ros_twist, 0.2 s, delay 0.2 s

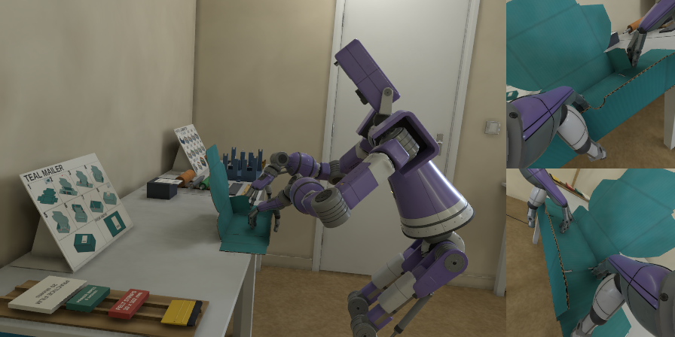R 543 -193 812, 1 0 -100, 69 72 0, 96, tips 15 -12 123, 21 107 124, 4 106 126, -13 107 121. L 495 31 794, 9 -14 -99, -99 6 -10, 70, tips 15 -5 125, 21 -87 125, 3 -93 124, -13 -87 121. Base. Camera 348 1611 1314, 13 -97 -19, -99 -14 6

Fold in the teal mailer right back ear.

right_twist: {linear: {x: 0.006, y: 0.093, z: 0.001}, angular: {x: 0.00, y: 0.00, z: 0.00}}
right_gripper: {position: 0.096}
right_thumb: {thumb_x: 0.000, thumb_y: 0.000, thumb_z: 0.000}
right_index: {index_x: -0.006, index_y: -0.004, index_z: 0.000}
right_middle: {middle_x: 0.000, middle_y: 0.000, middle_z: 0.000}
right_ring: {ring_x: 0.000, ring_y: 0.000, ring_z: 0.000}
left_twist: {linear: {x: 0.002, y: 0.000, z: -0.004}, angular: {x: 0.00, y: 0.00, z: 0.00}}
left_gripper: {position: 0.063}
left_thumb: {thumb_x: 0.000, thumb_y: 0.000, thumb_z: 0.000}
left_index: {index_x: 0.000, index_y: 0.009, index_z: 0.000}
left_middle: {middle_x: 0.001, middle_y: 0.007, middle_z: 0.000}
left_ring: {ring_x: 0.001, ring_y: 0.012, ring_z: 0.000}
cmd_vel: {linear: {x: 0.000, y: 0.000}, angular: {z: 0.00}}
